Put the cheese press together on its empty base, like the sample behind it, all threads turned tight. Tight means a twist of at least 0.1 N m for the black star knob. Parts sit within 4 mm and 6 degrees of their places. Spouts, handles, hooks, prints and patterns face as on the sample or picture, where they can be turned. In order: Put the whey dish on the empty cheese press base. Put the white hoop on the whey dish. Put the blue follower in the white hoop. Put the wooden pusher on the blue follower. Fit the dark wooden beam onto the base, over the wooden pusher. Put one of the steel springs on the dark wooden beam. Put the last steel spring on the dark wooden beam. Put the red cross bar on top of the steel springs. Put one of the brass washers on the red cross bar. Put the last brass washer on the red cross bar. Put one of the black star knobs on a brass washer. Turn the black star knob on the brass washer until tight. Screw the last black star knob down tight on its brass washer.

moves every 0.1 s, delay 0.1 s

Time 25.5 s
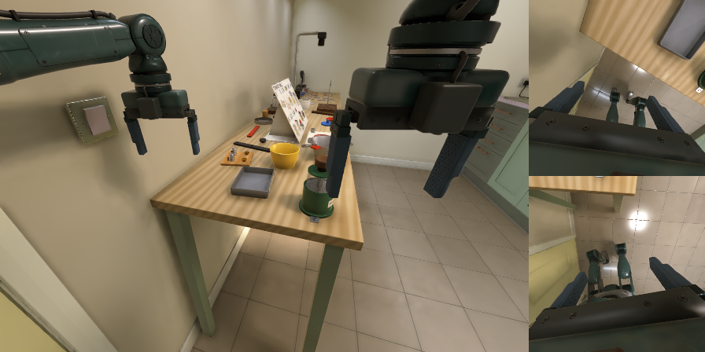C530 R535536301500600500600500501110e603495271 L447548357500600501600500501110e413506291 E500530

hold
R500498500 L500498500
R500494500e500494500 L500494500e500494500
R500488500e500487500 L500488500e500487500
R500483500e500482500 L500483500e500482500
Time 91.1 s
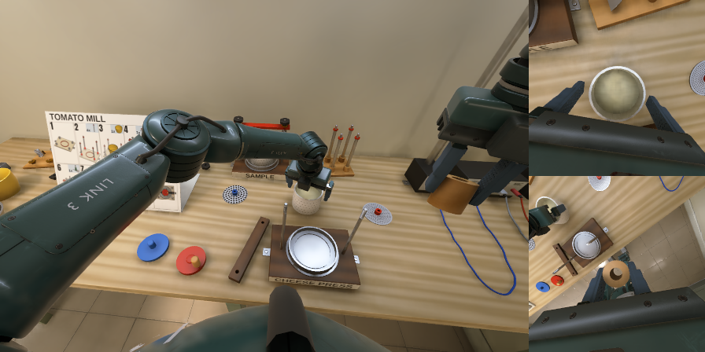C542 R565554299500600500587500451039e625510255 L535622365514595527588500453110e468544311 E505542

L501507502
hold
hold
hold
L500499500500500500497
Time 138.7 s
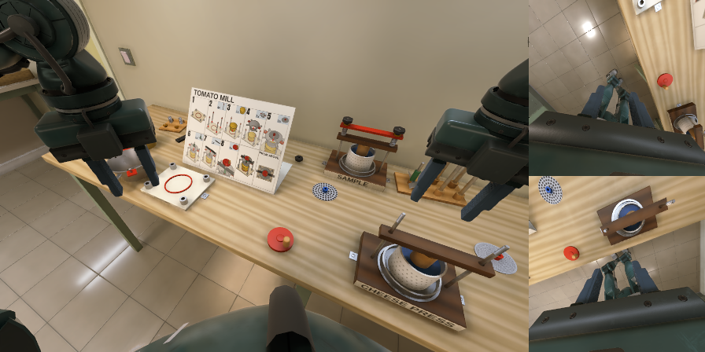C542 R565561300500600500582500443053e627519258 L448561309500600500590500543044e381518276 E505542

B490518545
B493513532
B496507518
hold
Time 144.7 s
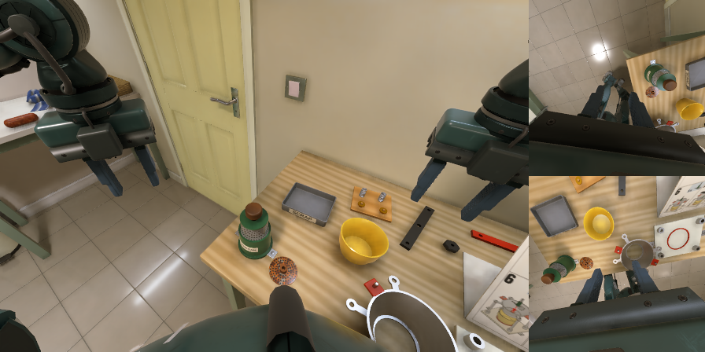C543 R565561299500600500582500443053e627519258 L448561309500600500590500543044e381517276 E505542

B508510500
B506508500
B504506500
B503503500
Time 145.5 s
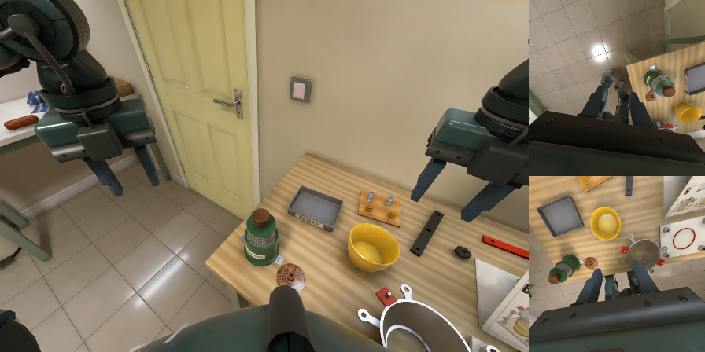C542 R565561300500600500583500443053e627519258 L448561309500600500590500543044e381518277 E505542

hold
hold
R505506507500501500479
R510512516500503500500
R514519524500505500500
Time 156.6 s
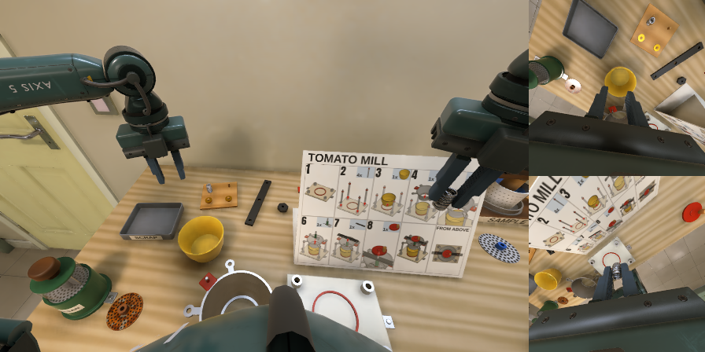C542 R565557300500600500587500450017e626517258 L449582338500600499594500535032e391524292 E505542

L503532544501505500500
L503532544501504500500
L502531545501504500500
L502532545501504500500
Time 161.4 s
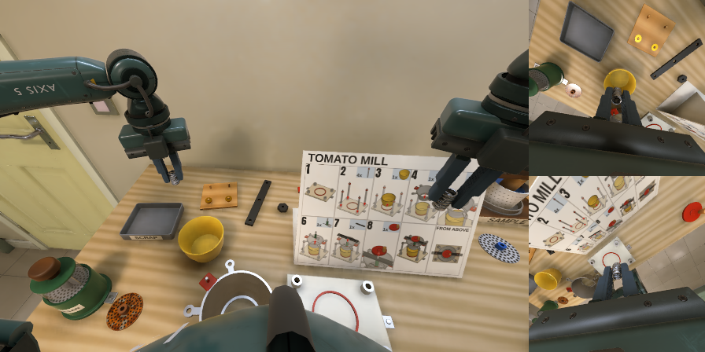C542 R565557300500600500587500450017e626518258 L449575330500600501595500531017e387522286 E505542

L498465460499498500500
L499467463499497500500
L499471467e493490485
L499478475499499500500e495491488
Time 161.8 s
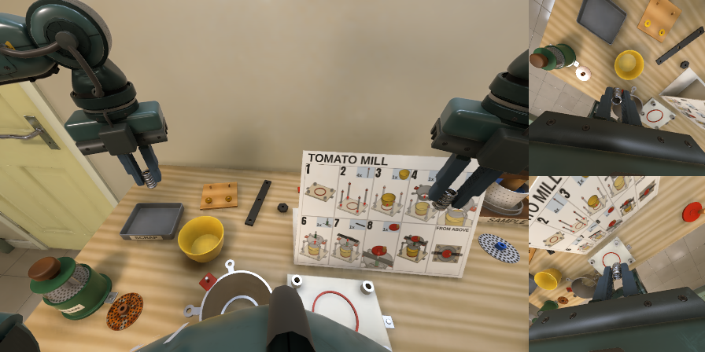C542 R565557300500600500587500450017e626517258 L448561313500600501594500534017e382518279 E505542

L499485484499499500500
L500492492
hold
hold
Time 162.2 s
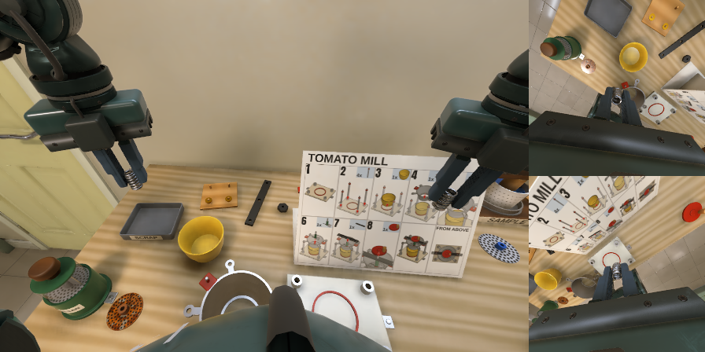C542 R565557300500600500587500450017e626517258 L448557309500600500594500535017e381516277 E505542

hold
B499499498
B496495493
B491490486
B487485479
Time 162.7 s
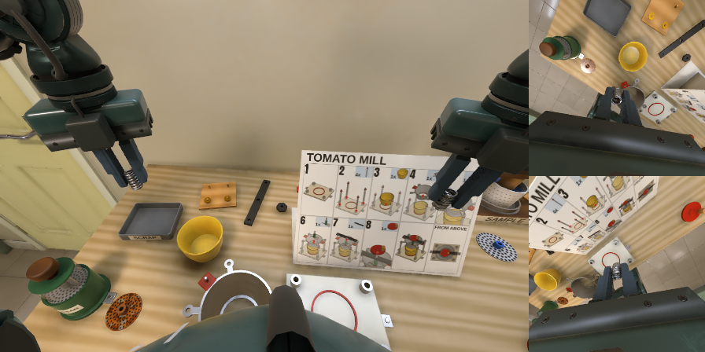C543 R565557299500600500587500450017e628517256 L448557309500600500594500535017e383516276 E505542

B483480472
B479476466
B475473461
B472470457
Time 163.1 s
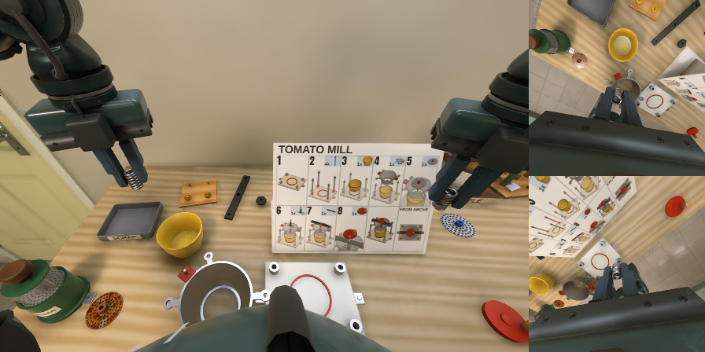C543 R565557299500600500587500450017e628517254 L448557309500600500594500535017e384516277 E505542

B471468453
B470466451
B469466450
B468466450
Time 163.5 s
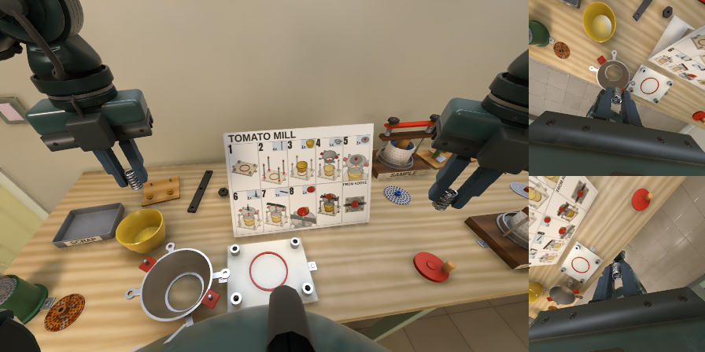C543 R565557299500600500587500450017e629517254 L448557309500600500594500535017e384516277 E505542

B469466451
B471468454
B473470457
B475473461
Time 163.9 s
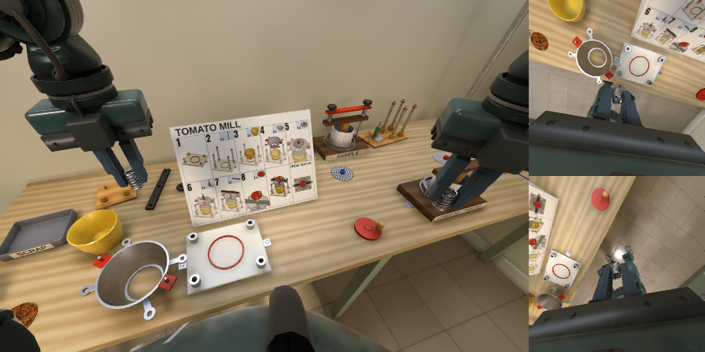C542 R565557300500600500587500450017e628518255 L448557309500600500594500535017e383516277 E505542

B479476466
B483481472
B487485478
B491490485
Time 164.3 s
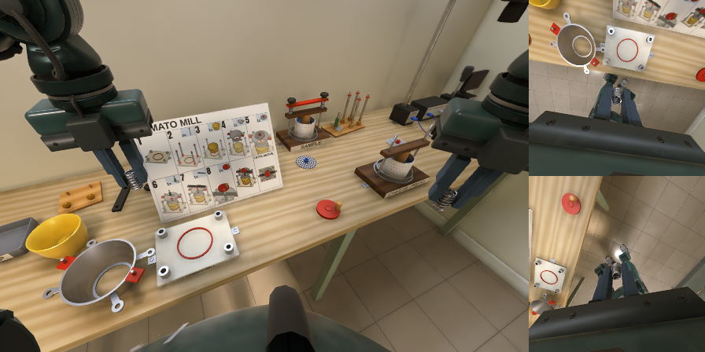C542 R565557300500600500587500450017e627518257 L448557309500600500594500535017e382516277 E505542

B496495493
B500498498
B502497500
B505494501
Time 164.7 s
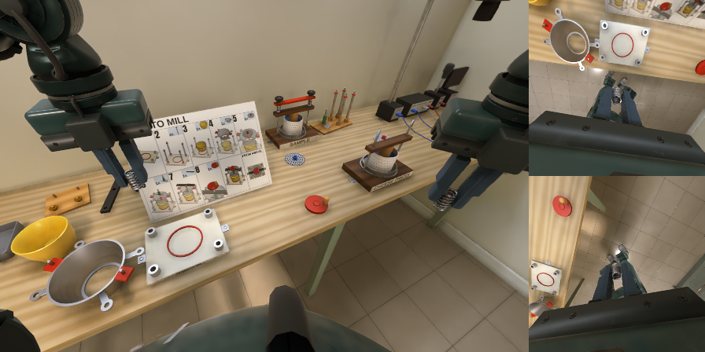C542 R565557300500600500587500450017e626518259 L448557309500600500594500535017e382516277 E505542

B507490500
L501500500 B509486500
B511483500
B513480500
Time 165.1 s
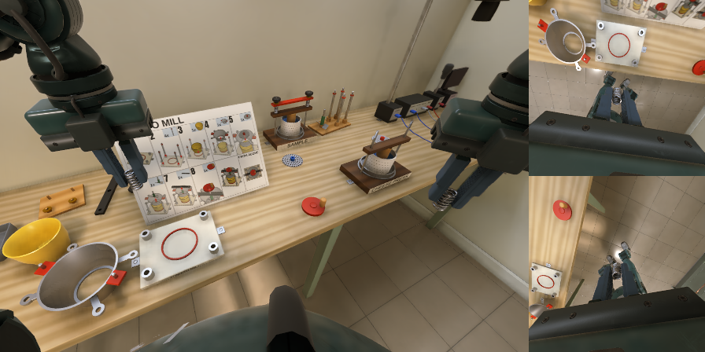C542 R565557300500600500587500450017e627517259 L448557309500600500594500535017e382516277 E505542

B515478500
B518475500
B519472500
B521470500
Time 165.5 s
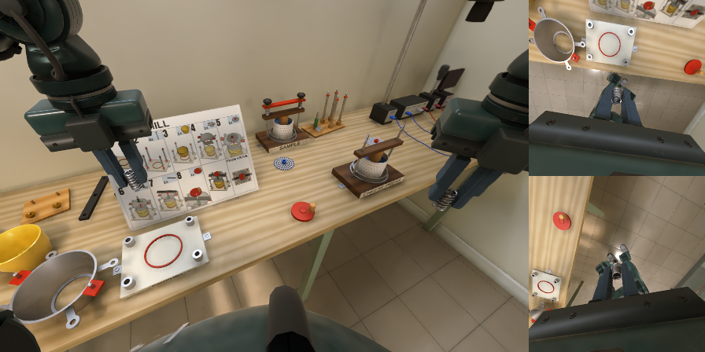C542 R565557300500600500587500450017e628517259 L448557309500600500594500535017e383516278 E505542

B522469500
B523467500
B524465500
B525464500
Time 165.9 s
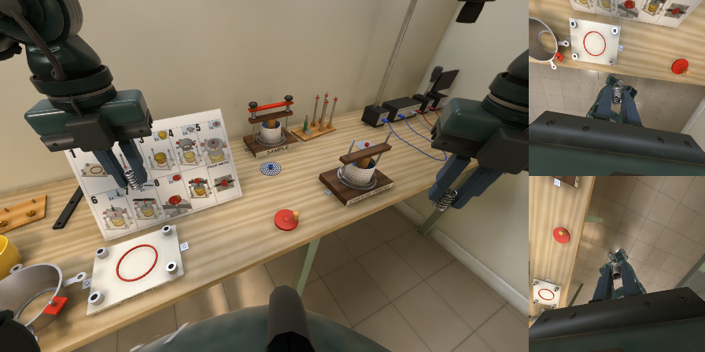C542 R565557300500600500587500450017e628517260 L448557309500600500594500535017e384516278 E505542

B526463500
B527462500
B527462500
B527462500
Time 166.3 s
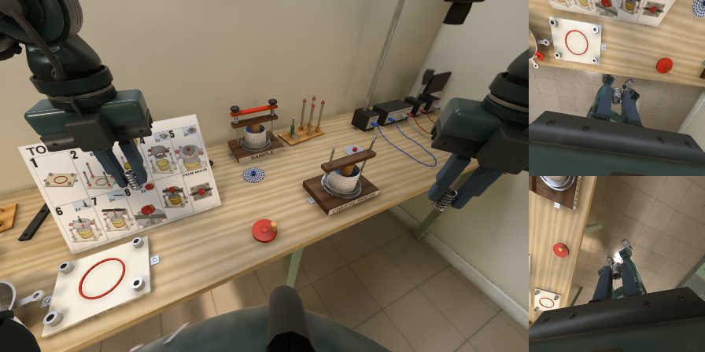C542 R565557300500600500587500450017e628517260 L448557309500600500594500535017e384516278 E505542

B526461500
B526461500
B526463500
B526464500
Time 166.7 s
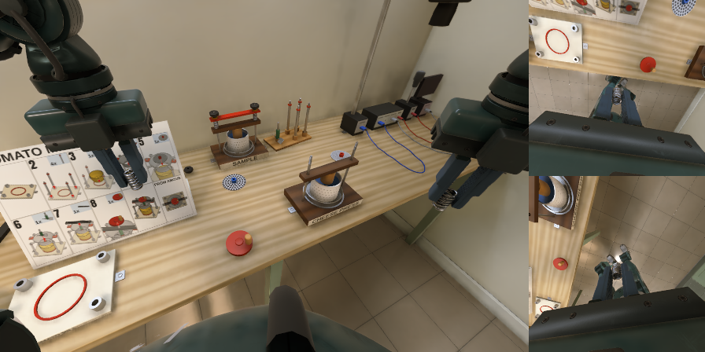C542 R565557300500600500587500450017e628517260 L448557309500600500594500535017e383516278 E505542

B525465500
B523467500
B522468500
B521470500
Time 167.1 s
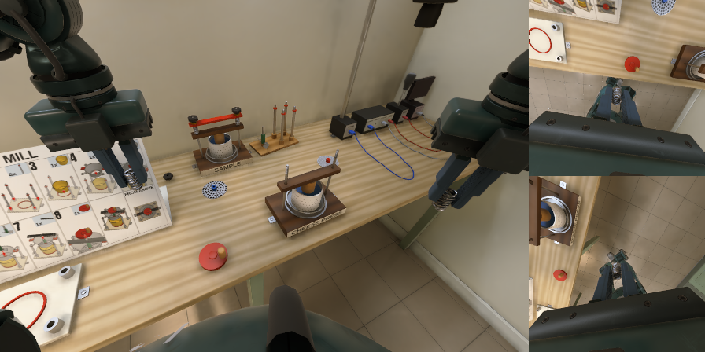C542 R565557299500600500587500450017e626517258 L448557309500600500594500535017e381516276 E505542

B519472500
B517475500
B515478500
B514481500
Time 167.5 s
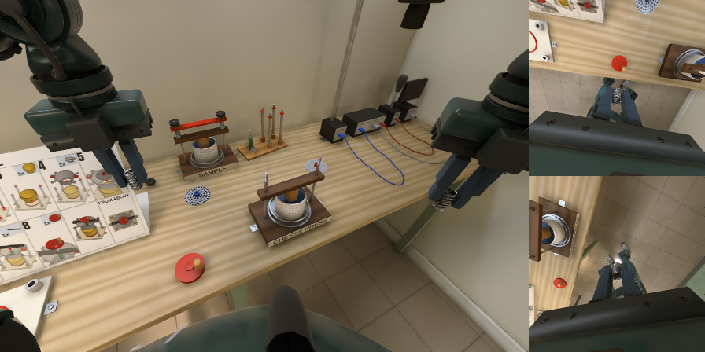C542 R565557300500600500587500450017e627517259 L448557309500600500594500535017e382516277 E505542

B512483500
B510486500
B507490500
B505493500
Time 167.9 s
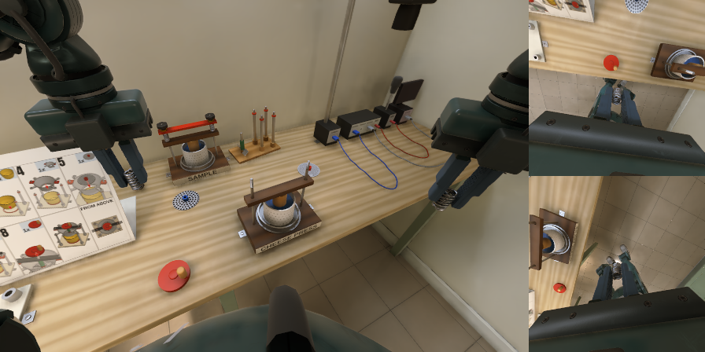C542 R565557299500600500587500450017e626517258 L448557309500600500594500535017e381516277 E505542

B503496500
hold
hold
hold
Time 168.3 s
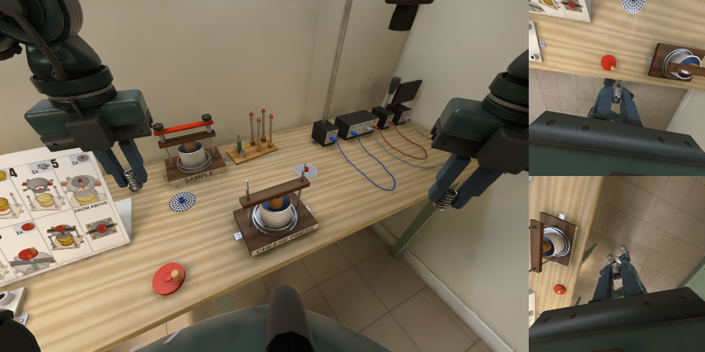C542 R565557299500600500587500450017e626517258 L448557309500600500594500535017e381516276 E505542

L507502505500499500500
L516505511500498500500
L525509517500496500500
L531511521500495500500
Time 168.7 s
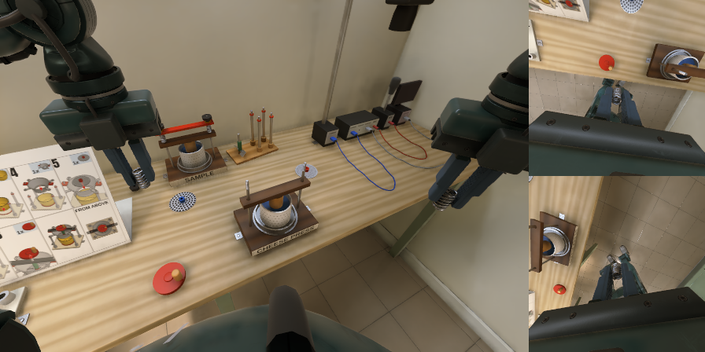C542 R565557300500600500587500450017e626517258 L453559312500600500593500537017e386514283 E505542

L535512523501495500500
L537512525501494500500e533492527
L537512526501494500500e535493526
L538513526501494499500e536497525
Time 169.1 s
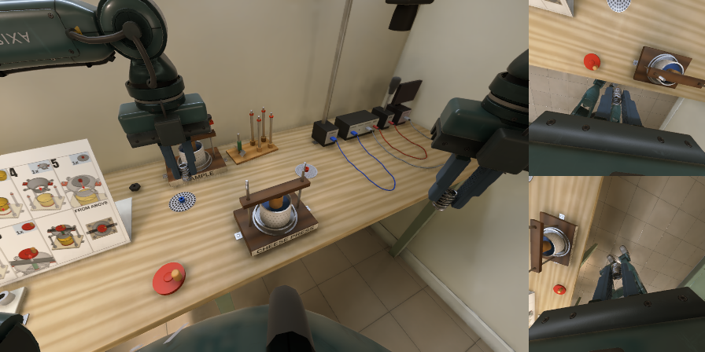C542 R565557300500600500587500450017e626517258 L468564323499600500589501545017e401511295 E505542

L538514525501494499500
L536515525501495500500
L531516522500495500500
L525517517500496499500
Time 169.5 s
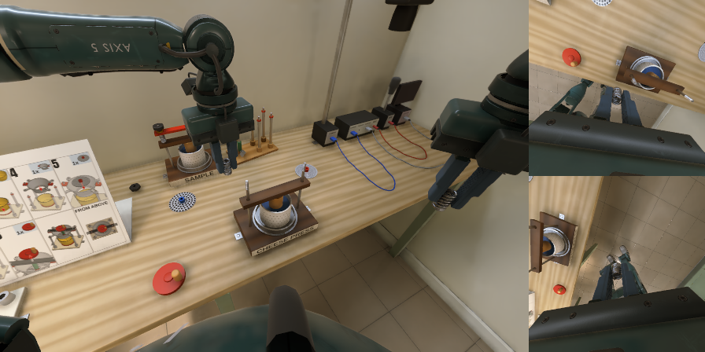C542 R565557299500600500587500450017e626518258 L484571333499600500585500552017e417513305 E505542

L514517510501497499500
L504515503
L500509500
hold
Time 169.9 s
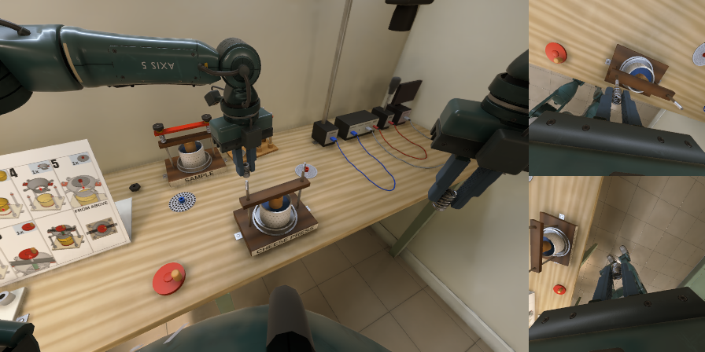C542 R565557300500600500587500450017e626518258 L490577337500600501583500555017e420516307 E505542

hold
L500500500
L499502500
L499504501
L500505501
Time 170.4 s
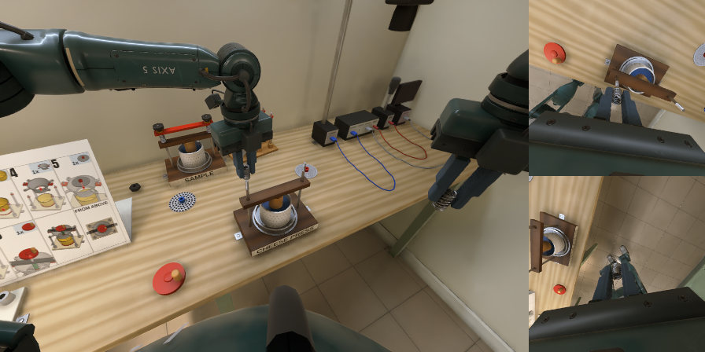C542 R565557300500600500587500450017e626518258 L489578337500600501583499555017e420516308 E505542

L500506501
L500505501
L500504501
L500504500
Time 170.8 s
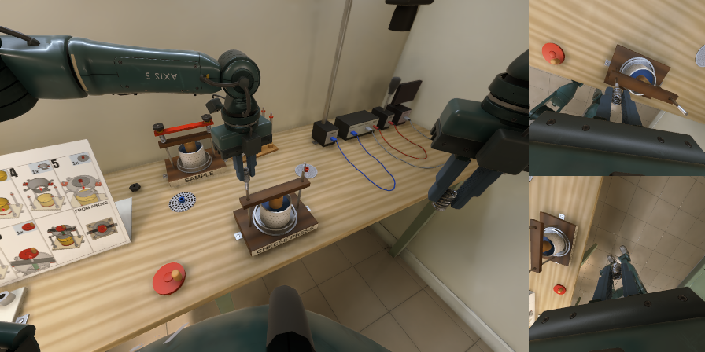C542 R565557300500600500587500450017e626518258 L489581338500600501583500555017e420518308 E505542

L500504500
L500504500
L500504500
hold
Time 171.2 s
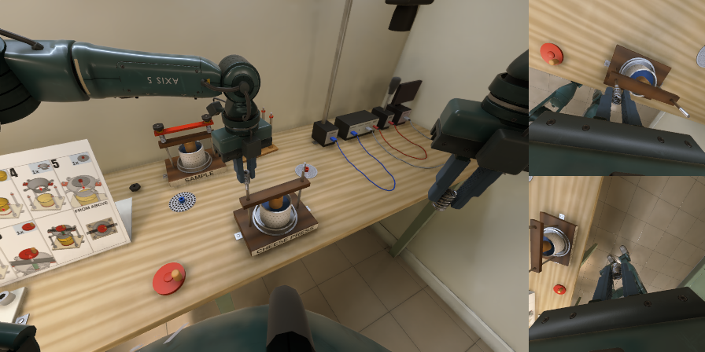C542 R565557300500600500587500450017e626518258 L489582338500600501583499555017e420518308 E505542

hold
hold
L500508500
L500516500e503504502
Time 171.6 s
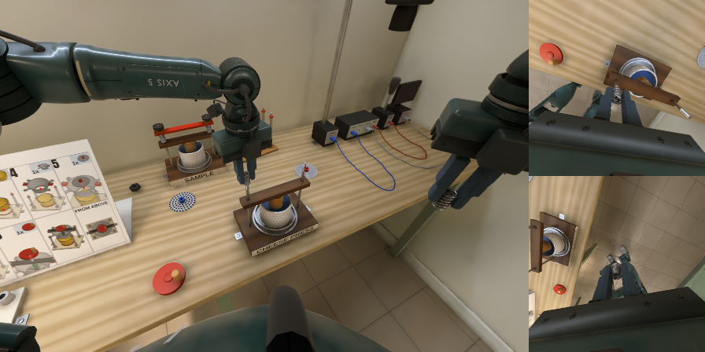C542 R565557300500600500587500450017e626518258 L489584338500600501583499555017e420519308 E505542

L500520499
L500519500
L500519500
L500517500
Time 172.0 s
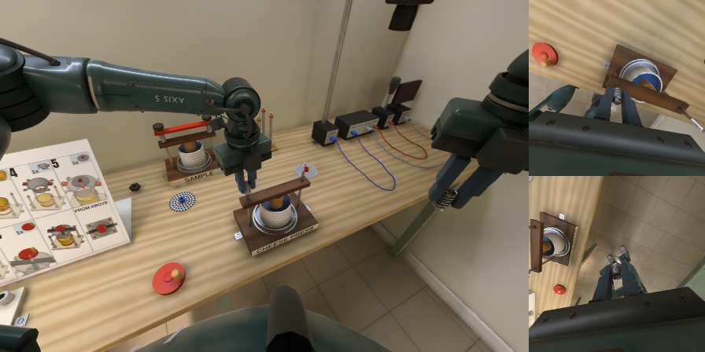C542 R565557300500600500587500450017e626517258 L489593338500600501583500555017e421522310 E505542

L500513500
L500508499
L500504499
hold
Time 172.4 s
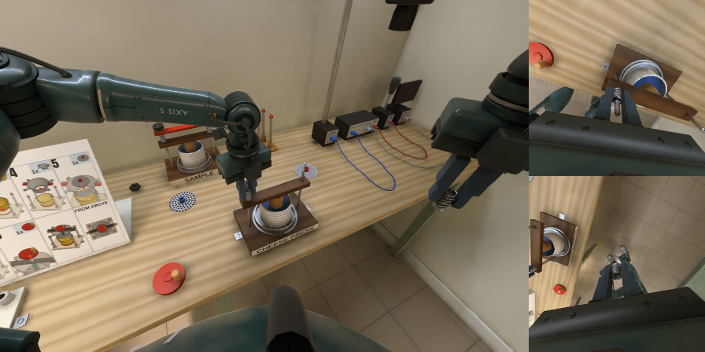C542 R565557300500600500587500450017e626517258 L489597338500600501583499555017e421524310 E505542

hold
hold
L500500501499500501514
hold
L500500500500500500500
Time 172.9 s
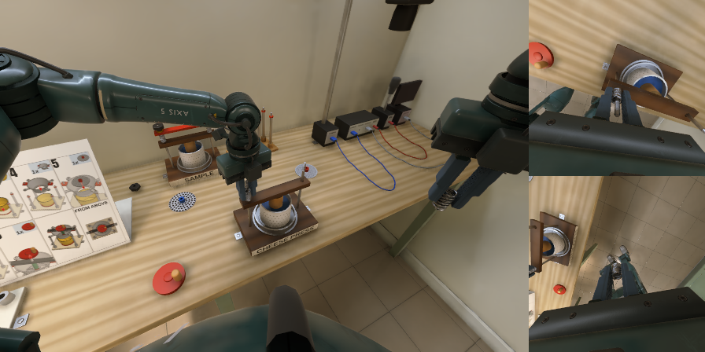C542 R565557300500600500587500450017e626517258 L490597338499600500583501555027e422524310 E505542

hold
hold
hold
L500490500
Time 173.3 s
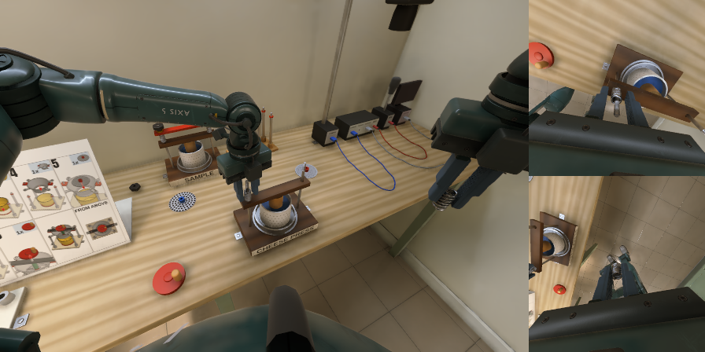C542 R565557300500600500587500450017e626517258 L489597338500600500583500555031e422524310 E505542

L500480500
L500474500
R499500501 L500472500
R494502508500497500500 L500471500
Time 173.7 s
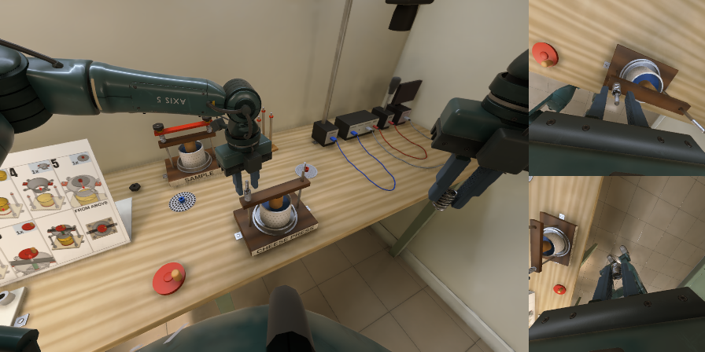C542 R565557300500600500587500450017e626517259 L489588338500600500583500555031e421520309 E505542

R488505518500493500500 L499471499
R482507528500489500500 L489475493500501500500e488485491
R477508534500486500500 L479478486500502499500
R472509538501484500500 L469481479500503499500
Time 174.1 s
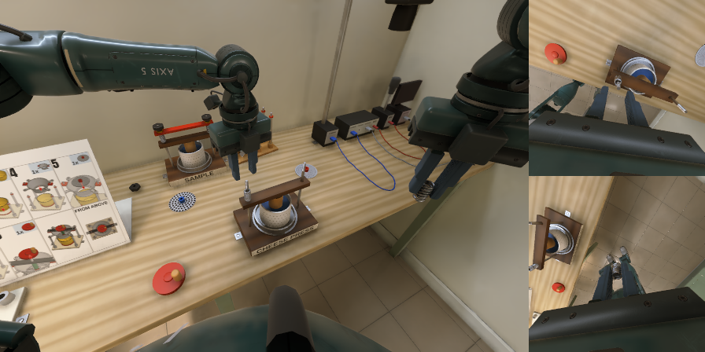C542 R558560309500600499592500462017e619516270 L486576335500600501584500555031e415514305 E505542

R471510541501483500500 L462484475500504500500
R471510542501483500500e469499534 L460486472500504501500
R472510542501483500500e467501532 L461487472499504501500
R472510542501483500500e466503530 L460486473499504500500
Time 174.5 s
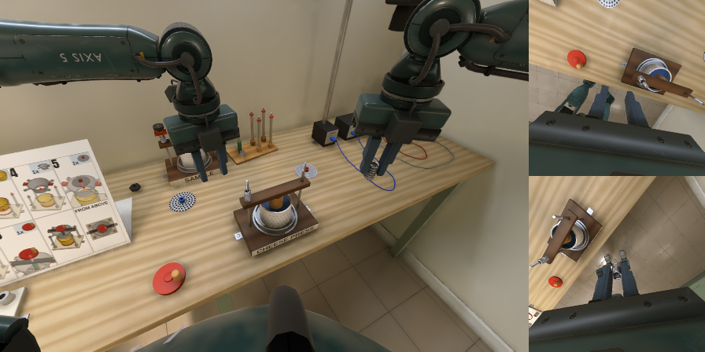C542 R546564326500600500599500486017e605516285 L470569324500600501587499550031e398513294 E505542

R471511542501483500500e464505528 L460486474499504500500
R471511542501483500500 L464488475499503500500
R472512541501483500500 L469490478499503501500
R476514537501485500500 L477492484
